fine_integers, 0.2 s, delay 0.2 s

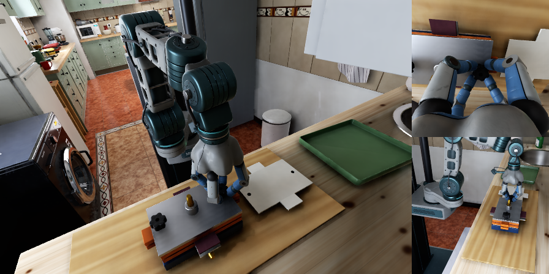R 513 -49 102, 0 0 -100, 66 75 0, 24, tips 0 -21 157, 25 0 157, 0 22 157, -25 0 157. Base. Camera 799 -184 484, -76 31 -58, 45 89 -11
51283,-4876,10232,11136,29373,15,2405,0,-2061,15709,2456,0,15702,0,2244,15709,-2450,0,15717,0,0,0

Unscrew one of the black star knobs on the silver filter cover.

51322,-4901,10332,-2889,31310,18,957,0,316,14332,-1085,0,13532,0,-1219,13462,1210,0,13443,18,-1,1
